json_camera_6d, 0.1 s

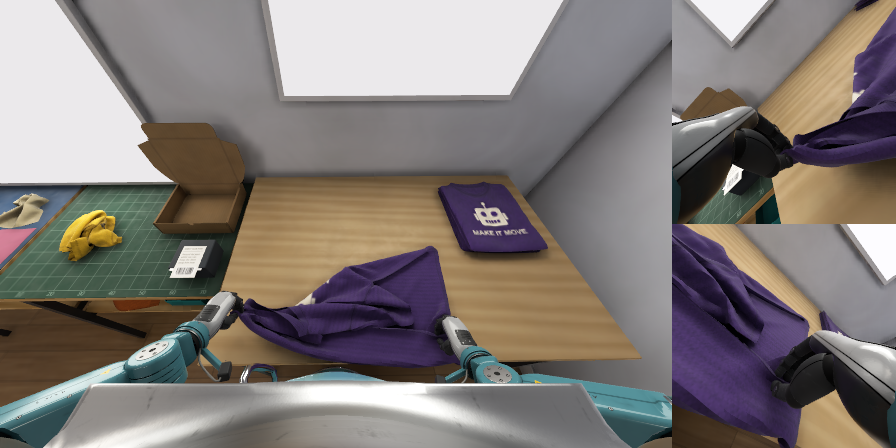R 284 308 609, 1 54 84, 11 -84 54, 9, tips 16 37 121, 20 58 123, 4 64 124. L -251 228 569, 1 47 88, -7 88 -47, 0, tips 11 -43 123, 21 -55 125, 5 -57 125. Base. Head 0 52. Camera 688, 0 -62 -79
{"right": {"position": [0.284, 0.308, 0.609], "rotation": [-0.994, -0.087, 0.064, 0.107, -0.837, 0.537], "gripper": 0.009, "thumb": [0.016, 0.037, 0.121], "index": [0.020, 0.058, 0.123], "middle": [0.004, 0.064, 0.124]}, "left": {"position": [-0.251, 0.228, 0.569], "rotation": [0.997, 0.060, -0.046, -0.075, 0.879, -0.470], "gripper": 0.000, "thumb": [0.011, -0.043, 0.123], "index": [0.021, -0.055, 0.125], "middle": [0.005, -0.057, 0.125]}, "base": [0.000, 0.000, 0.000], "head": [0.000, 0.908]}

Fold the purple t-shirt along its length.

{"right": {"position": [0.284, 0.309, 0.608], "rotation": [-0.994, -0.086, 0.064, 0.107, -0.837, 0.536], "gripper": 0.000, "thumb": [0.019, 0.063, 0.109], "index": [0.020, 0.041, 0.116], "middle": [0.004, 0.055, 0.120]}, "left": {"position": [-0.251, 0.228, 0.568], "rotation": [0.997, 0.062, -0.046, -0.076, 0.879, -0.470], "gripper": 0.000, "thumb": [0.020, -0.078, 0.102], "index": [0.019, -0.031, 0.112], "middle": [0.005, -0.044, 0.118]}, "base": [0.000, 0.000, 0.000], "head": [0.000, 0.908]}
